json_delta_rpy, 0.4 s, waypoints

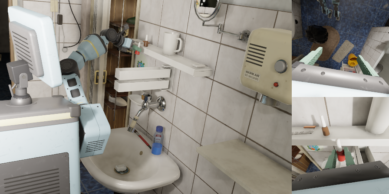R 444 -686 1472, 7 -92 -38, -98 -14 17, 24. L 351 252 1430, 0 0 -100, 0 100 0, 110. Camera -1028 157 1800, 79 -51 -34, -50 -86 11

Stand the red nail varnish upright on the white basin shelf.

{"right": {"position": {"x": -16.9, "y": -56.0, "z": 55.3}, "rotation": {"roll": -11.9, "pitch": -9.1, "yaw": 0.7}, "grip": 0.19}, "left": {"position": {"x": 0.3, "y": -0.1, "z": -0.1}}}
